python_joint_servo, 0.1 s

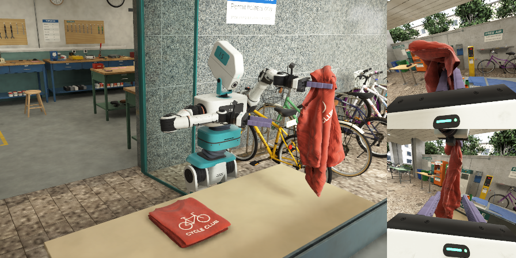R joints 97 61 -87 137 -164 41 82, 512 -64 1245, 81 59 -4, 59 -81 0, 70. L joints 141 -8 -138 54 71 -56 -91, 740 86 1465, 95 31 1, 31 -95 0, 10. Torso joints 387. Base. Camera 1660 -1396 1741, -77 56 -30, 58 81 2
right.servo_j([1.696, 1.068, -1.522, 2.398, -2.854, 0.710, 1.433])
right.gripper.move(0.070)
left.servo_j([2.460, -0.141, -2.413, 0.935, 1.233, -0.977, -1.595])
left.gripper.move(0.010)
torso.move(0.387)
base.move(0.000, 0.000, 0.000)

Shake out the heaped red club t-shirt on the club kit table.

left.servo_j([2.460, -0.142, -2.413, 0.934, 1.233, -0.980, -1.595])
left.gripper.move(0.006)
